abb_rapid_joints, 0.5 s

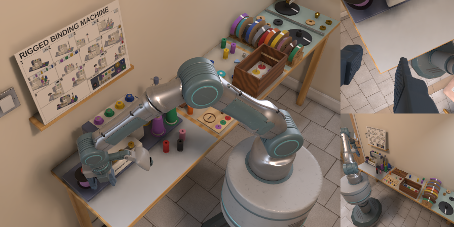R joints -70 40 89 -10 60 -81, 263 528 214, 9 -19 -98, -40 -91 13, 50. Torso joints 188. Base. Camera -449 733 1341, 57 -36 -74, -53 -85 0
MoveAbsJ [-70.0,39.7,88.7,-10.0,60.1,-81.1], vmax, fine, tool0;
g_MoveTo 50.2;
Set_torso [187.7];
Set_base [0.0,0.0,0.0];

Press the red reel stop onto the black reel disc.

Stop;
